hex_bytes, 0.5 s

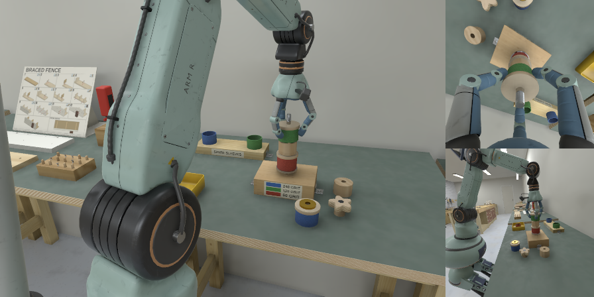R 161 282 759, 0 100 0, -94 0 35, 48, tips 0 -32 146, 28 16 147, -28 16 147. Base. Camera 458, -2 40 92, 100 5 0

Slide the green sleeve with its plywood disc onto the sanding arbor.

802800863800800800C4C800800800800800800800800800800800800
